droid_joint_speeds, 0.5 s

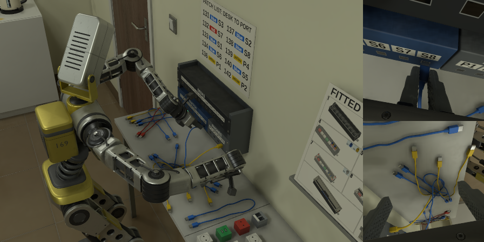R joints 110 79 -115 87 126 -82 -86, 412 -387 186, 1 53 -85, -100 2 0, 100. L joints 102 5 -111 94 55 -71 -80, 530 -44 180, 70 -2 -72, -2 -100 0, 14. Torso joints 376. Base. Camera -209 -1341 1245, 37 73 -57, 89 -45 0

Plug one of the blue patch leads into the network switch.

[-0.01, -0.02, 0.00, -0.02, 0.01, 0.00, -0.01, 0.09, -0.03, -0.01, 0.00, -0.12, 0.00, 0.06, -0.08, 1.00, 0.000, -0.001, 0.000, 0.001]
